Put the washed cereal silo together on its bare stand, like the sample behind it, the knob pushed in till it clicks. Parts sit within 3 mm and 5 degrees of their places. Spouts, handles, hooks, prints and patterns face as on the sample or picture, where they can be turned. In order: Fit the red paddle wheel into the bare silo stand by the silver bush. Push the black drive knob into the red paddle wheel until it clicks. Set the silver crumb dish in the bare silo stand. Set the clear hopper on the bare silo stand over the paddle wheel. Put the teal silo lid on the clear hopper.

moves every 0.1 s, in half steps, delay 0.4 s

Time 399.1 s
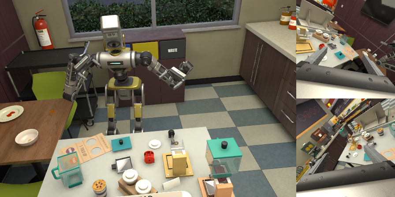C534 R405658567569516430431544442110e344717599 L517682563430515430430471565110e538729645

hold
B505500500
B518500500
B533500500
B543500500
B542500500
B531500500
B514500500
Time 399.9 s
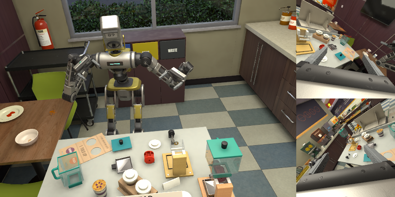C534 R404658563569516430431544442110e344717596 L517682558430514430430471565110e537729642

hold
hold
hold
hold
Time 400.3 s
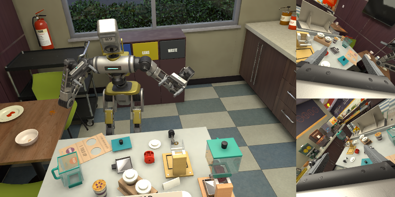C534 R403658545569517430431544443110e343717578 L516683541430515430430471565110e536729624

hold
L496506492502498498460
L489512482506494494460
L481522471512490490460
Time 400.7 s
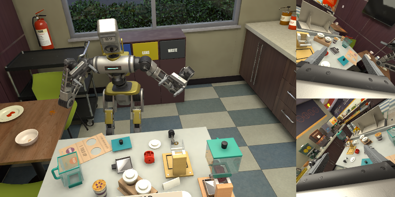C534 R403658547569516430431544442110e343717578 L516682542430515430430471565110e536729624

L477530459516486488471
L470538449517484483500
L466542443519482481500
L466544441521480481500
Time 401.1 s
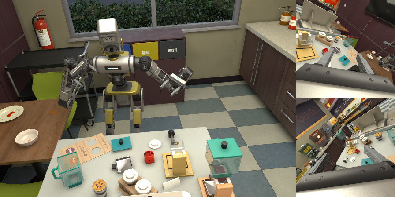C534 R403658547569516430431544442110e343717578 L514684539433519429427471562061e537728624

L466544441521480481500
L466544441521480481500
L466542443521480481500e528434439
L470540447521482481500e506460422
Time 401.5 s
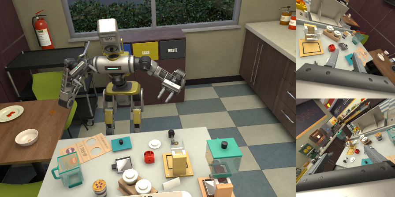C534 R403658547569516430431544442110e343717578 L506694526447540425415474546042e544719622

L472538449519482481500e489474416
L472538447519480481500e473492409
L470540445521480481500
L466542443521480481500
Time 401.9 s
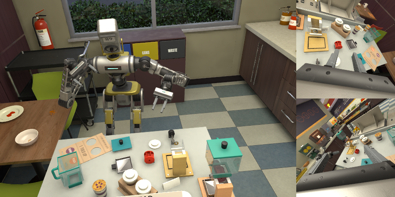C534 R403658547569516429431544443110e343717578 L499704514465558427406481529042e550707609

L464540443521482481500
L466542445521482481500
L468546447519482481500
L472552449517484481500
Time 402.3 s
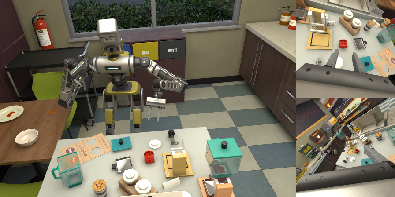C534 R403658547569516429431544443110e343717578 L493713502485573433401492513042e540708588

L479556453516486486500
L487556460512490490500
L493554470506494494500
L497542480502496498500
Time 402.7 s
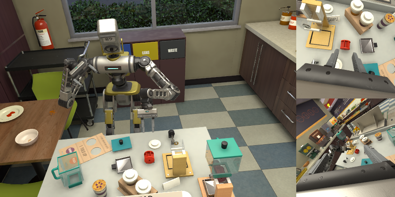C534 R403658547569516429431544443110e343717578 L486722491502582443400503501042e528708574

L500526488
L502514494
L500508498500500500500
hold
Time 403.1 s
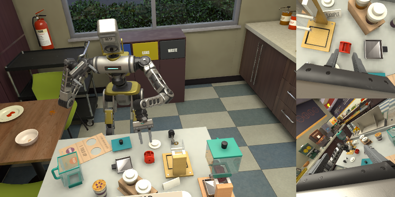C534 R403658547569516430431544442110e343717578 L484733483512586451401511494042e516709567

L500500500
hold
hold
hold
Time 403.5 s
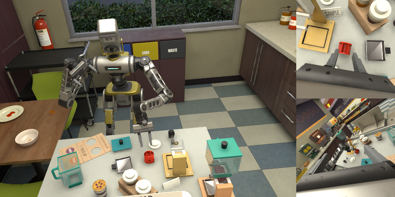C534 R403658547569516430431544442110e343717578 L484736482513586451401511494042e515710567

L502506498
L504514494
L506526488
L505534484
L505538482
L505536482
L505532484
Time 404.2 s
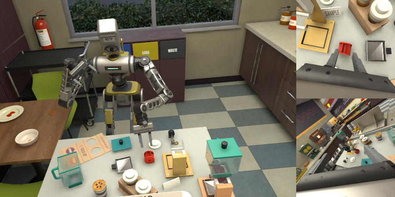C534 R403658547569516430431544442110e343717578 L484738481513586451401511493042e515710567

L504524488
L502516492
L502508494
hold
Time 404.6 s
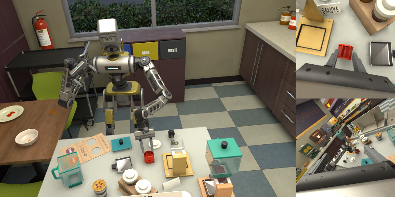C534 R403658547569516430431544442110e343717578 L485746477513586451401511494042e513711566

L500500500
L500500500500500498483
hold
hold
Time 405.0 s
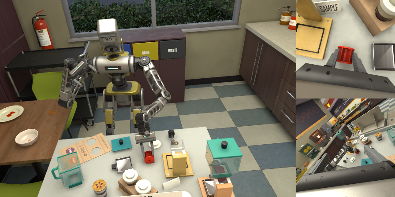C534 R403658547569516430431544442110e343717578 L486750475513586451401511494042e512712566

hold
hold
L500500500500500502494
hold
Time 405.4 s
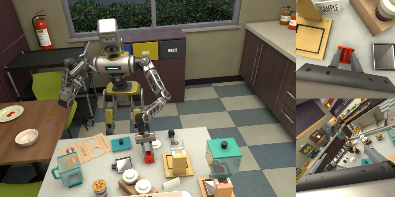C534 R403658547569516430431544442110e343717578 L486750475513586451401512494030e511712566

hold
L500492500
L500482500
L500464500
L502448500
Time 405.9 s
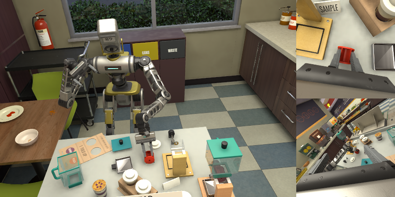C534 R403658547569516430431544442110e343717578 L486750475513586451401511494029e511712566

L506430498
L510418498
L514408498
L522404495500500502500
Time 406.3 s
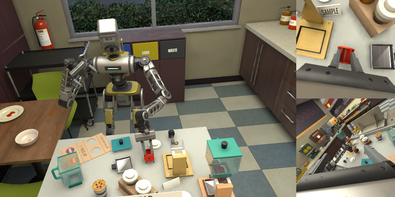C534 R403658547569516430431544442110e343717578 L486742475513586451401511494029e512709565

L530404493
L536406493500500502500
L544410491498500504500
L556418488498498504500
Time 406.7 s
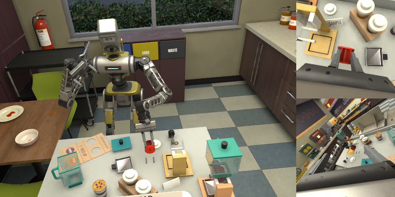C534 R403658547569516430431544442110e343717578 L489726475512586451401511494029e514703563

L570436486500500504500
L580454483500500506500
L585474481498500508500
L585490479498500506500
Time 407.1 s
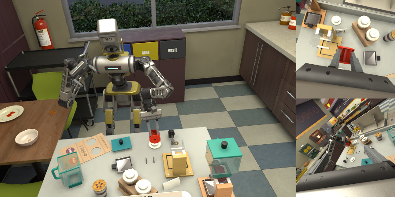C534 R403658547569516430431544442110e343717578 L499703473510586450401507493029e516690560

L571504480498500504500
L552512484
L530514489500498502500
L514510494
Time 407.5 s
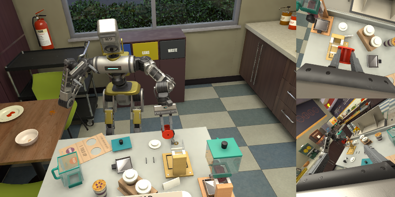C534 R403658547569516430431544442110e343717578 L515697469506587450400503494029e519683560

L504506496
hold
hold
L498500500
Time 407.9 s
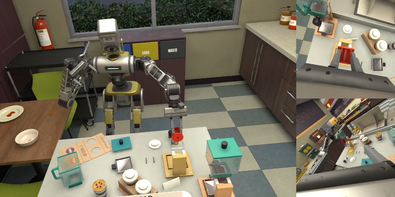C534 R403658547569516430431544442110e343717578 L525700466504587450400500493029e519680560

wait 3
L500504500500502500500
L500508500
L500516500500500498500
L500520502
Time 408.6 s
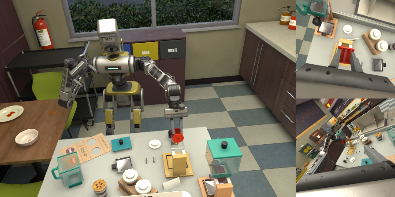C534 R403658547569516430431544442110e343717578 L525700465504587450400500493029e519680559

L500526502
L500528500
L500530500
L500534500500502500500
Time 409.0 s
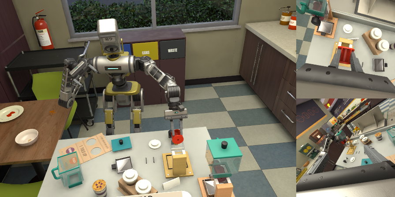C534 R403658547569516430431544442110e343717578 L525703465504587450400501494029e519681560

L500536500
L500538500
L500536500
L500534500
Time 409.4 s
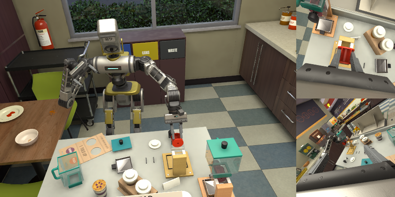C534 R403658547569516430431544442110e343717578 L525709466504587450400501494029e520685561

L500528500
L500520500
L500512502
L500506500
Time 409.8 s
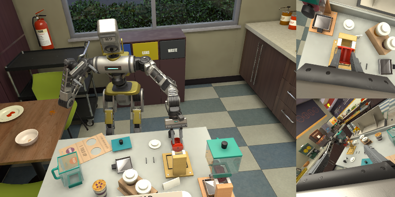C534 R403658547569516430431544442110e343717578 L525718465504587450400501494029e521689562

hold
hold
L500502500500500498510
L500502500500500500508
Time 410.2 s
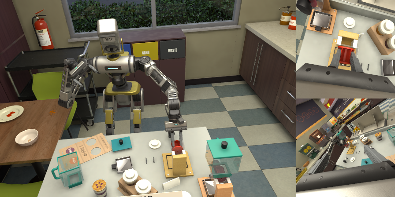C534 R403658547569516430431544442110e343717578 L525722466504587450400501494029e521692563

L498500500500500500500
hold
L500500500
hold
hold
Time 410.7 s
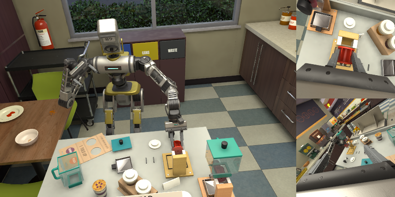C534 R403658547569516430431544442110e343717578 L525722465504586450400502494038e521692563

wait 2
L500494504
L498484510
L499470518
L497458524e516500511
L497444530e518494511
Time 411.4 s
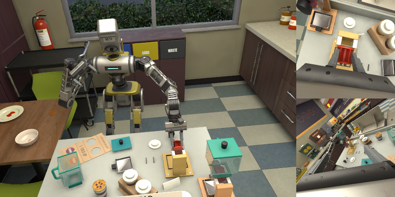C534 R403658547569516430431544442110e343717578 L525722465505586450400502494037e521692563

L499434538500500500520e522492515
L497430546496500502500
L498434558494500502500
L498448572492500504500
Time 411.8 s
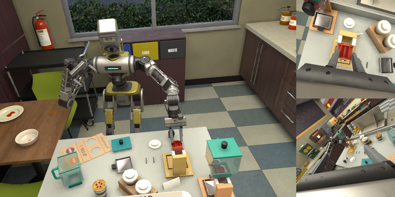C534 R403658547569516430431544442110e343717578 L525716469505586450400502494037e524692565

L497462584490500504500
L497482594488500504500
L497496598486500506500
L497510594488500506500
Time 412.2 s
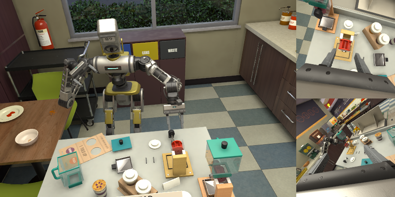C534 R403658547569516430431544442110e343717578 L524701479504585447400501494057e531691570

L499520586488500504500
L498526572490500504500e554436618
L496528554494500504500e544390611
L493530542494500504500e521356593
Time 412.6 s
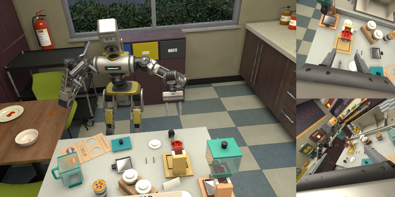C534 R403658547569516430431544442110e343717578 L524696499502579439400497494057e545694587

L495532542e500362576
L500548548494500502500e488390566
L500570554492500504500
L500582554492500504500
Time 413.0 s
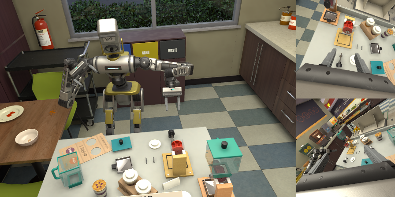C534 R403658547569516430431544442110e343717579 L523701516500574433400494494057e558672617

L499590546494502502500
L497592534494502502500
L495590520496500502500
L496582506498500502500
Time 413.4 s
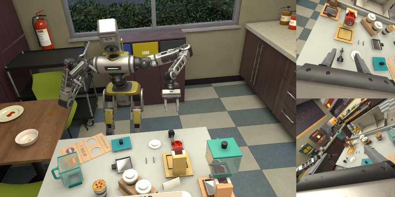C534 R403658547569516430431544442110e343717578 L523714527499571429401492494057e555655628

L500570494
L500550490
L500530490
L502514494
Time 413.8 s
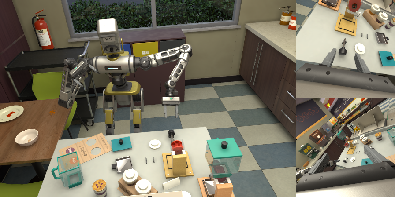C534 R403658547569516430431544442110e343717578 L522733533497568426401490495057e557663627

L502506498
L500504498
hold
L500500500
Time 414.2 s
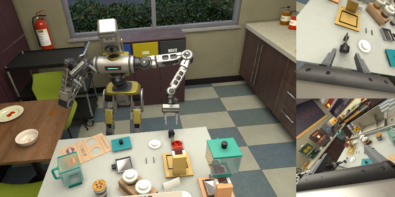C534 R403658547569516430431544442110e343717578 L522743531497567426401489495057e558669623

L500498500498500500500
L500500500
hold
hold
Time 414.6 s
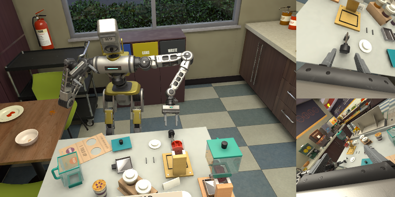C534 R403658547569516430431544442110e343717578 L522744531497568426401490495057e558669623

L500504496
L500510490
L501520484502498500500
L501528478
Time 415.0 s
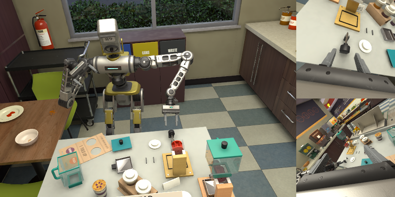C534 R403658547569516430431544442110e343717578 L522744531497567426401490495057e558669623

L499532474
L499530472
L499526476
L499520482
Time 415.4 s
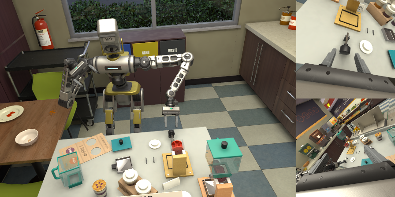C534 R403658547569516430431544442110e343717578 L522746529497567426401489494057e558672621

L500512488
L500506494
hold
hold
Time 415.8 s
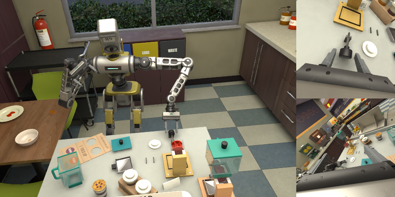C534 R403658547569516430431544442110e343717578 L522753523497568426401490494057e557679616

L500500500500500500471
hold
hold
hold
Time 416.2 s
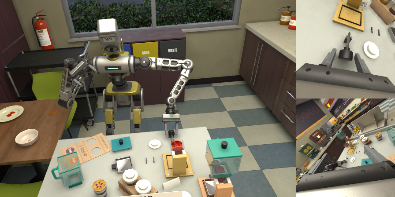C534 R403658547569516430431544442110e343717578 L522754521497568426401489494057e557681614

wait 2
L500492500
L500484500
L502468496
L502454492
L505444480
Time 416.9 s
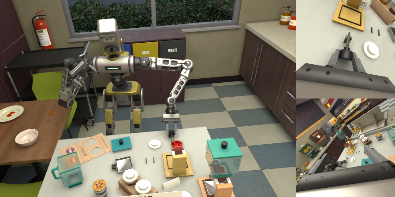C534 R403658547569516430431544442110e343717578 L522754521497568426401489494038e557681615

L509444464500500498500
L516452443
L520462429500500496500
L520466425502498494500
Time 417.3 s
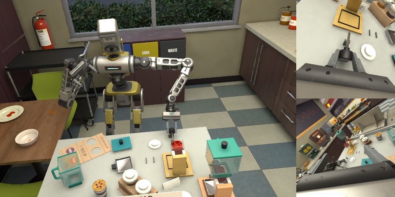C534 R403658547569516430431544442110e343717578 L522747520497568426401490494038e558678616

L514468430502498492500
L500468452502500490500
L489468476502500490500
L484472495
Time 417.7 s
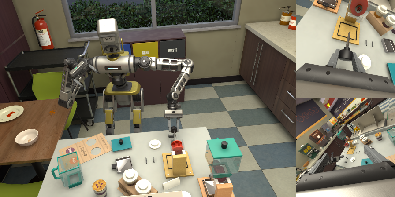C534 R403658547569516430431544442110e343717578 L525738509498568427401491494038e557681612

L484480503500500496500
L488490502500500496500
L494496496
hold
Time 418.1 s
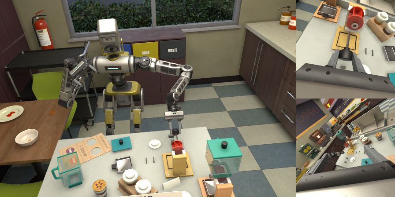C534 R403658547569516430431544442110e343717578 L525730498504569428400498493038e554687603

L500498498
hold
hold
hold
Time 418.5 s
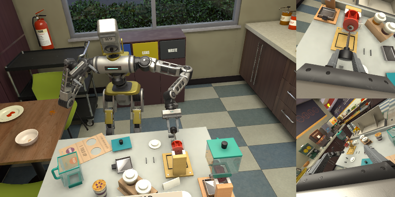C534 R403658547569516430431544442110e343717578 L523728498505569428400500493038e553687602

hold
L500500500
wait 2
L500500496
L500500492502500500500
L501498484
L501498478
L501500476
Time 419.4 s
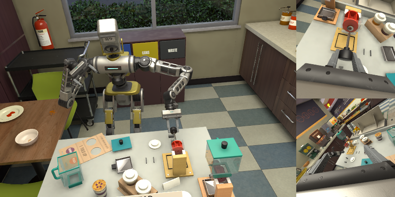C534 R403658547569516430431544442110e343717578 L523728498505569428400500493038e553687602

L499500476
L501500474
L503500474
L503500472
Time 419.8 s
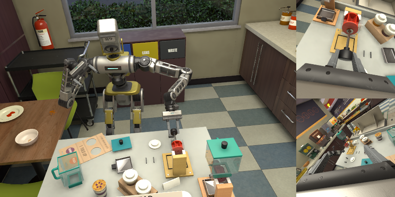C534 R403658547569516430431544442110e343717578 L523728494505570429400500493038e552689599

L503498470
L501500468
L503500468e485502474
L503500472e487498476
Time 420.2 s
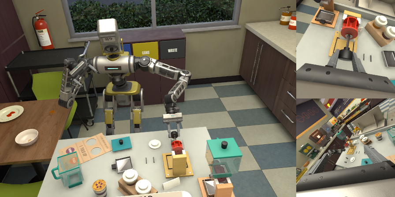C534 R403658547569516430431544442110e343717578 L524728488505570429400500493038e549692593

L501500476
L499498482
L500498488
L502500490
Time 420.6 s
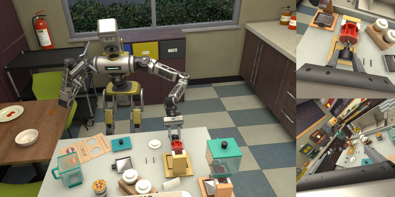C534 R403658547569516430431544442110e343717578 L524728481505570429400500493038e546693588

L502500488
hold
hold
hold
